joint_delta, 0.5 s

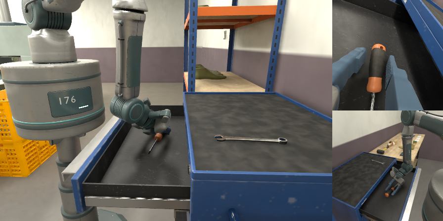R joints -11 72 116 92 55 -23, 362 269 880, -21 79 -58, 90 38 20, 48. Torso joints 385. Camera 906 -214 1194, -71 63 -31, 67 74 -1

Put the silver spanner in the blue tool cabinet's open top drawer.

R499499500500500501500
